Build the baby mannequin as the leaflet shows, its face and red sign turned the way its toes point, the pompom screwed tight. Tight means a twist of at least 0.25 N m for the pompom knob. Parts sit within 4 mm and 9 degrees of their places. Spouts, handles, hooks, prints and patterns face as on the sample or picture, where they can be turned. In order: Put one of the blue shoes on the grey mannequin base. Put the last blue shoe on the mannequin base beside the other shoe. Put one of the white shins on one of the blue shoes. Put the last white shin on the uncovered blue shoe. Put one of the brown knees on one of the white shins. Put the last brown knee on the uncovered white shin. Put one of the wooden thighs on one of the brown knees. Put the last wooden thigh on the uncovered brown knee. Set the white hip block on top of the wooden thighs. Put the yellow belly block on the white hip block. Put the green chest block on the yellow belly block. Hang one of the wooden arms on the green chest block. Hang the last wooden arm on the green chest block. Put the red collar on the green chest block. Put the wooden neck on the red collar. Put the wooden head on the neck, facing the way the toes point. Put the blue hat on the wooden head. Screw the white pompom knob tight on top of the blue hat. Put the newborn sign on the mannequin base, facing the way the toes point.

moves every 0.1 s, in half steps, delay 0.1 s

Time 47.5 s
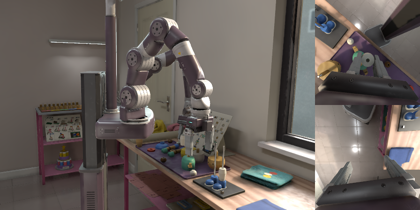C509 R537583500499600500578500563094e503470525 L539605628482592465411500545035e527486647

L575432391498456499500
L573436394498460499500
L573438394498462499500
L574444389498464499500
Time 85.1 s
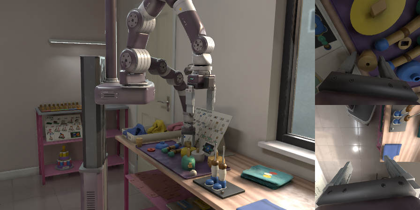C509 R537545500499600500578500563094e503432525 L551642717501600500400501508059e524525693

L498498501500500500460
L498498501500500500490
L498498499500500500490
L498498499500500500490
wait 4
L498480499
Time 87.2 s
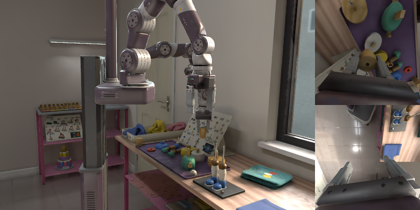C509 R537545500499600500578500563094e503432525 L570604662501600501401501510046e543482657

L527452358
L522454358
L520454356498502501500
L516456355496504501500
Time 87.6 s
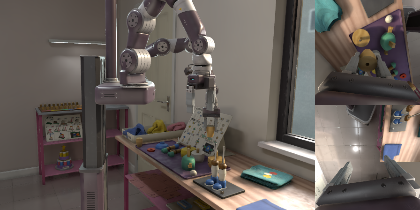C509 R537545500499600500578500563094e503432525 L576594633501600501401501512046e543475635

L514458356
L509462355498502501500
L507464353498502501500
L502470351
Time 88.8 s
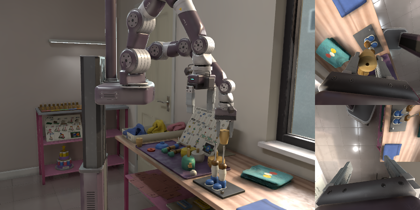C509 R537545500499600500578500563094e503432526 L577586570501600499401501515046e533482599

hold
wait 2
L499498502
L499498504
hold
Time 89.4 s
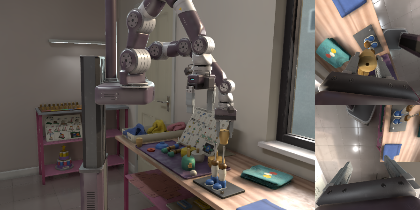C509 R537545500499600500578500563094e503432526 L578586570501600499401501515046e533483599

hold
hold
L499508502
L499518502
L497528503
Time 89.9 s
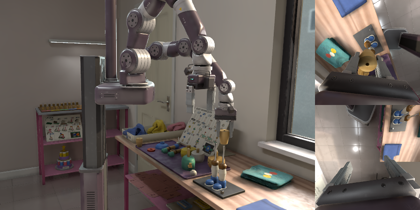C509 R537545500499600500578500563094e503432526 L578587570500600499401501515046e534484599

L498534501
L498554501
L499572502
L497576503
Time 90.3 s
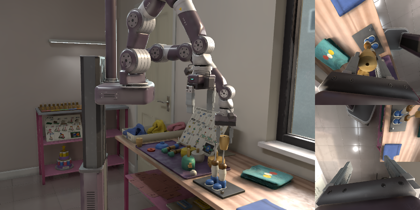C509 R537545500499600500578500563094e503432526 L578597570500600499401500515046e535494598

L499564502
L499546502
L497530503
L497516503
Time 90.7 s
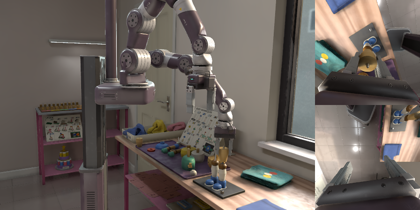C509 R537545500499600500578500563094e503432526 L578609570500600499401501515046e535505598

hold
hold
L499498502500502500512
hold
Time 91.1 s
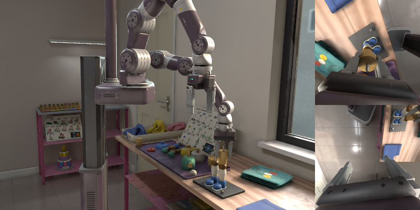C509 R537545500499600500578500563094e503432526 L578610570501600499401501515046e535506599

L499498502500500500500
hold
hold
hold
L496480501
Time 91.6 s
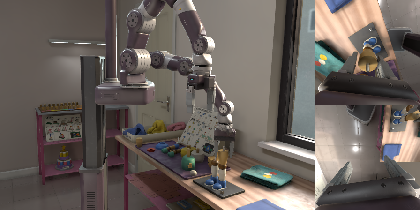C509 R537545500499600500578500563094e503432526 L578611570500600499401501515058e535506599

L498458501
L498432501
L495418505
L483428523
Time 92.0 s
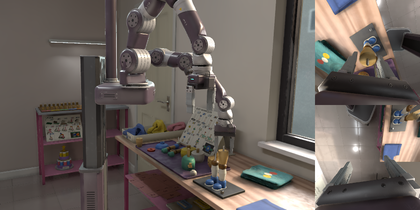C509 R537545500499600500578500563094e503432526 L578601570501600499401501515058e535493599

L467448548
L445470583500498500500
L427486608500494500506
L417500623502492501500
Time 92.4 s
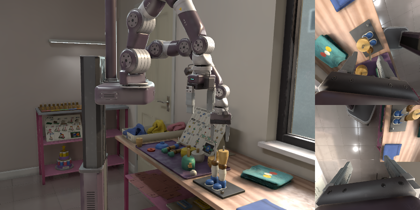C509 R537545500499600501578500563094e503432526 L570592582501600498401502514059e533476605

L415508626502492501500
L415514626501492502500
L417518623501492502500
L425518615502492501500
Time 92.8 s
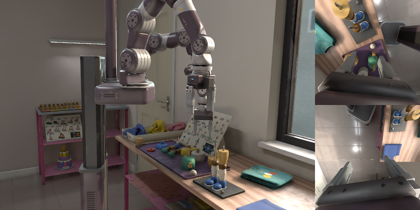C509 R537545500499600500578500563094e503432525 L553594607501600498400501509064e534470617

L432518603502492501500
L430520601500490500500
Re498500501 L423524609500490500500e525522587
L416528619501488502500
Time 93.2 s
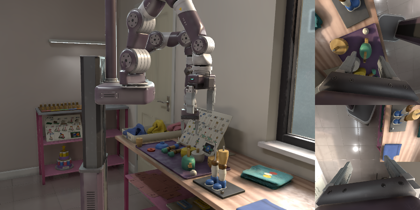C509 R537545500499600501578500563094e503432525 L539598629501600499400501502064e537472632

L419528623502488501500
L415530624502488499500
L417530623502488499500
L417530623502488501500
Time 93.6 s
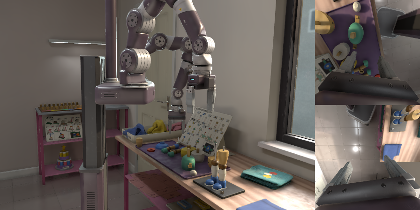C509 R537545500499600501578500563094e503432525 L522604653501600499400501494064e536480663

L419530623504490501500
L416530621504490501500
L416530621502488501500
L418530621502488501500
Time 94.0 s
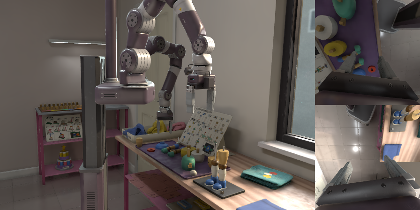C509 R537545500499600501578500563094e503432525 L505610679501600499401501487064e515487697

L418532621502490501500
L418532621502490501500
L418530621502490501500
L419530623502492501500
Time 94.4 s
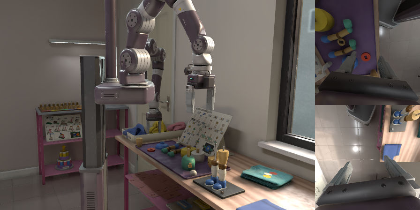C509 R536545500499600500578500563094e503432525 L489617703501600499402501479064e488491713

L421532622502492501500
L425532615502494501500
L434532602502496501500
Re500500500 L448528578e454542500
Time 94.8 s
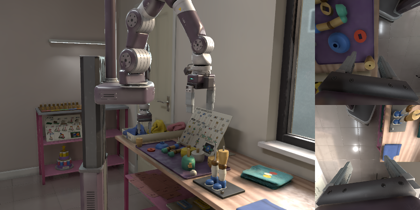C509 R536545500499600500578500563094e503432525 L472623727500600500403500475064e471498719

L466524552502498499500
L482518527
hold
L499502502
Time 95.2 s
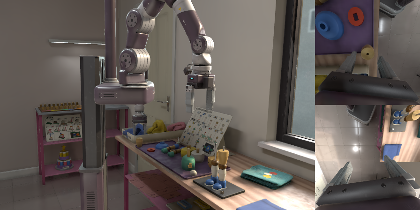C509 R536545500499600500578500563094e503432525 L466628736500600500404500474064e467504718

hold
hold
L499498498
hold
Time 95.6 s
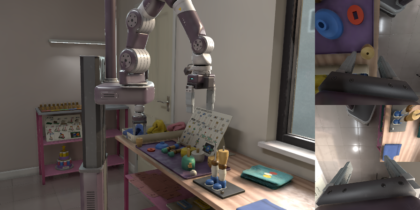C509 R536545500499600500578500563094e503432525 L466628737500600501404500474064e467504718

hold
hold
hold
L501498496
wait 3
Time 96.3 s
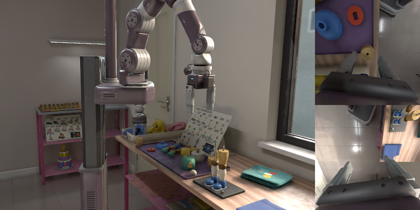C509 R536545500499600500578500563094e503432525 L466628736500600501404500474064e467504718

L499518498
L499536496
L499552496
L500552500
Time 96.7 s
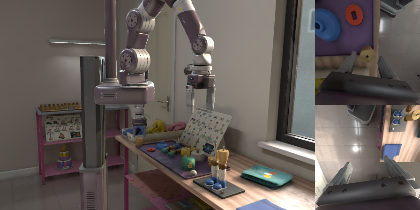C509 R536545500499600500578500563094e503432525 L466635736500600500404500474064e467510718

L499546498
L499530498
L499514498
hold
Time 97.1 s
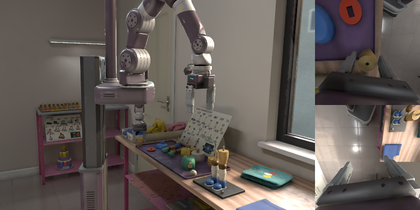C509 R536545500499600500578500563094e503432525 L466642736500600500404500474064e467518716

hold
L499498498500500500460
L500498500500500500460
L500498500500500500460
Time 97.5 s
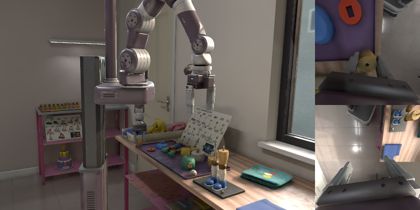C509 R536545500499600500578500563094e503432525 L466642736500600500404500474047e467518716

L499498498500500500490
L499498498500500500490
L499498498500500500490
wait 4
L500482500
L501464498
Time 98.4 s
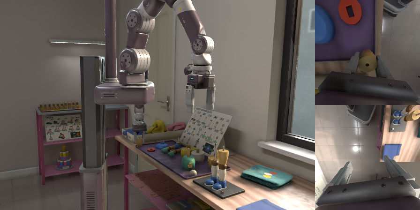C509 R536545500499600500578500563094e503432525 L466642736500600500404500474047e467517717

L511448489
L528446474
L556446452500500500500
L580448427
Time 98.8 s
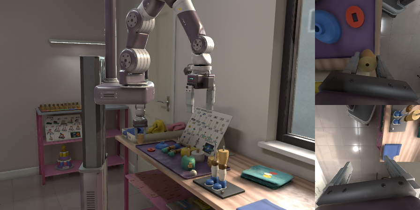C509 R536545500499600500578500563094e503432525 L470632733500600501404500473047e472505717

Re501500502 L591450408e585446461
Re498500501 L591454399e587454431
L590456395498502501500e583458408
Re501498498 L587456392e577460399
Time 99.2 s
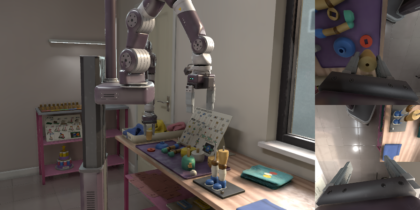C509 R537545500499600500578500563094e503432526 L489622715500600501404500474047e490494706

Re499500498 L583456391498502499500e575460400
Re496502501 L581458390e576460403
L581458390498502499500
L576456387
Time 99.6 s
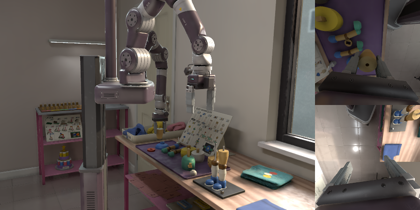C509 R537545500499600500578500563094e503432526 L507613692500600501403500475047e507486686

L573456386499504498500
L569458385
Re500502500 L570458382498502499500e553460389
Re500504500 L567458385496502499500e544462393
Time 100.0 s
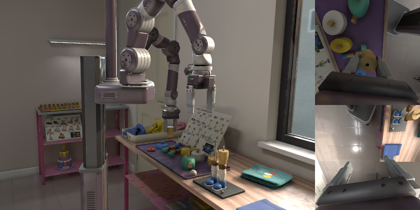C509 R537545500499600500578500563094e503432526 L522605668500600501403500476047e520477662

L560462397498502499500e526468402
L551468410e509476415
L547470413500502500500e509478423
L554468399498504501500e507480417
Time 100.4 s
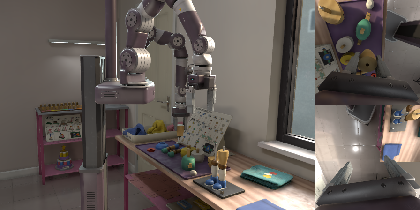C509 R537545500499600500578500563094e502433526 L535597647501600500403501477047e523471644

L564464384
L568464374
L568464374498502501500
L566466373
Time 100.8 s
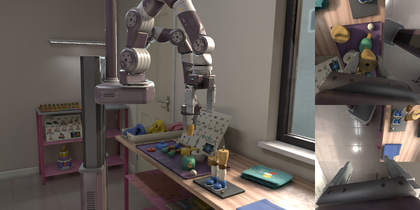C509 R537545500499600500578500563094e502433526 L548590623500600500402500479047e524468627

L566468375
L567474377498502499500
L566482381
L559490393
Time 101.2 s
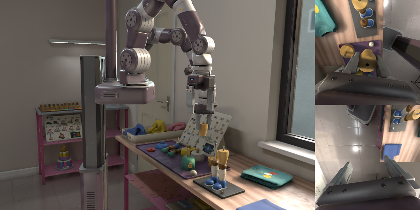C509 R537545500499600500578500563094e502433526 L562585597500600500402500480047e526471613

L548500415
L533508444
L518512473
L508508490
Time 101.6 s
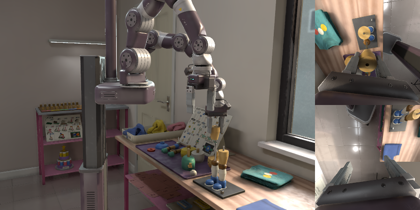C509 R537545500499600500578500563094e502433526 L570585582500600500402500480047e528479607

hold
hold
hold
hold
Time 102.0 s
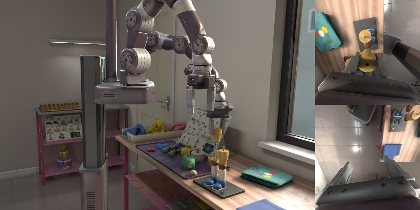C509 R537545500499600500578500563094e502433526 L571586581500600499402500480047e529479606

hold
hold
L495498505
hold
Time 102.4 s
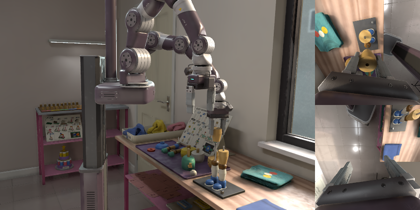C509 R537545500499600500578500563094e502433526 L571586581500600499402500480047e529479606

hold
hold
L497508503
L496518501501500502500
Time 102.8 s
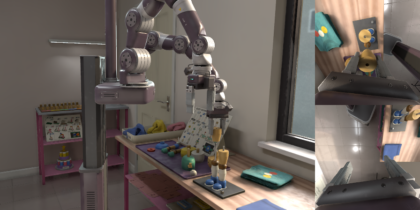C509 R537545500499600500578500563094e502433526 L571587582500600499402500480047e529480606

L496526501
L496534501
L495554503
L495572503
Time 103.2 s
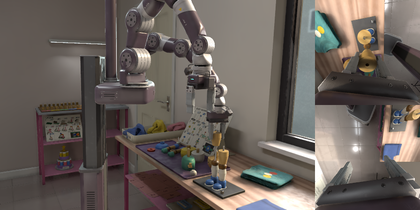C509 R537545500499600500578500563094e502433526 L571595581500600499402500480047e530486606

L497574503
L497568503
L497550503
L495534503
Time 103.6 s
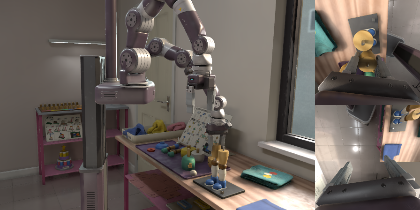C509 R537545500499600500578500563094e502433526 L571608581499600500402499480047e532499605

L495516503
hold
hold
L495500505500500500510
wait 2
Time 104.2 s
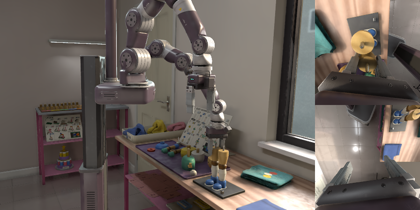C509 R537545500499600500578500563094e502433526 L571611581500600500402500481047e532500605

hold
hold
hold
hold
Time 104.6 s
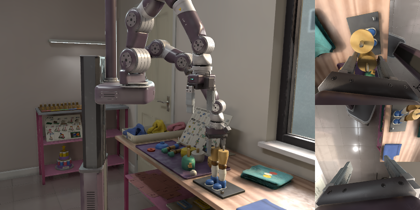C509 R537545500499600500578500563094e502433526 L570611582500600500402500480057e532500605

hold
hold
L498480501
L498460501
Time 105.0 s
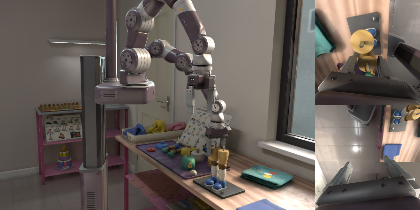C509 R537545500499600500578500563094e502433526 L571610582500600500402500480057e532499605

L498432501
L498418507
L496424526500502500500
L491446552501506502500
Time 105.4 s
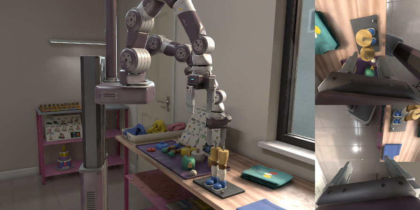C509 R537545500499600500578500563094e502433526 L570595583500600499402500481057e530486606

L489478590501512502500
L487506621500520500473
L485530640500526500500
L485540640502528499500
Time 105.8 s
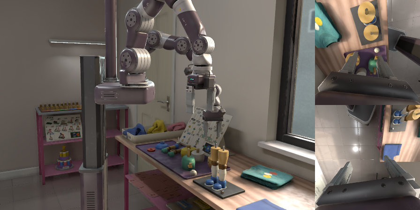C509 R537545500499600500578500563094e502433526 L568595605500600499400500494030e532480619

L482548637502532499500
L484552635502534499500
L484556635502534499500
L484558637502532499500
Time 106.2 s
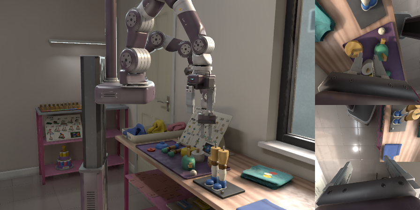C509 R537545500499600500578500563094e502433526 L565606633500600499401500517030e536486636

L484560635501530498500
L485560632501528498500
L486556618502522499500
L488550596502516499500
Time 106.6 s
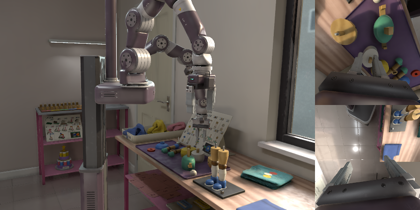C509 R537545500499600500578500563094e502433526 L563618659500600499406500535030e536496654

L492540562
L496530532502504499500
L499516513
hold
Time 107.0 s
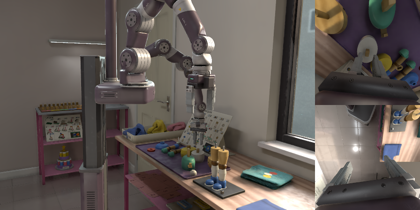C509 R537545500499600500578500563094e502433526 L562625668500600500408500539030e536503660

hold
hold
hold
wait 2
L498500499
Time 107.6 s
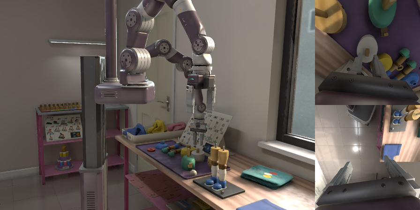C509 R537545500499600500578500563094e502433526 L562625668500600500408500539030e536503660

hold
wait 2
L498514501
L498530501499500498500
L498542501
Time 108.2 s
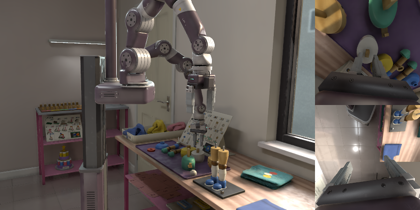C509 R537545500499600500578500563094e502433526 L562628667500600500408500539030e536507660

L498544501
L498536501
L498524501
L500512500
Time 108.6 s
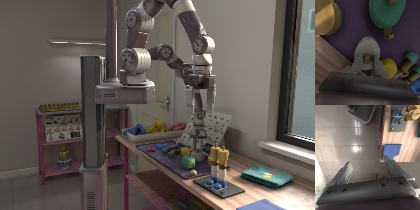C509 R537545500499600500578500563094e502433526 L562636668501600500408501539030e535514660

hold
hold
L498496501500500500470
hold
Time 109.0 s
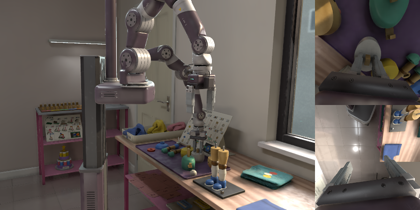C509 R537545500499600500578500563094e502433526 L562637667501600500408501539016e535515660

hold
hold
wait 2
L498480501
L499460496
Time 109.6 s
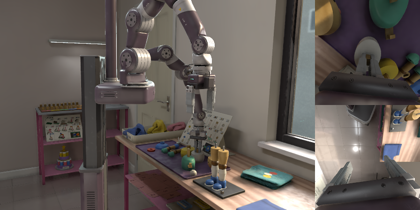C509 R537545500499600500578500563094e502433526 L562636667501600500408501539013e535514660

L501436481500498500500
L501422458500494500500
L509410425500484500500
L512408397501474502500
